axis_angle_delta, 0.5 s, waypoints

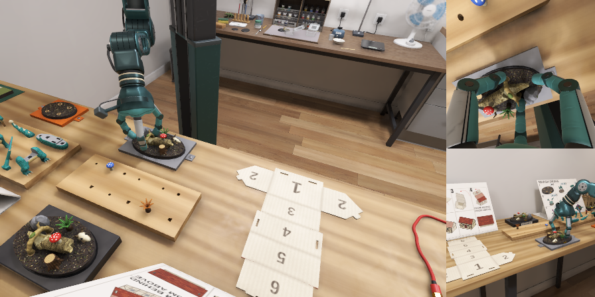R 204 317 35, 1 0 -100, -27 -96 0, 56, tips 0 -38 153, 27 16 151, -34 20 153. Base. Camera 306 887 477, -42 -62 -66, -85 52 5

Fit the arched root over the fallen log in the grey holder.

gripper: 6.5; thumb: 0.0 -0.3 -0.1; index: 0.8 0.5 0.1; middle: -0.1 0.1 -0.1
base: 0.0 0.0 0.0
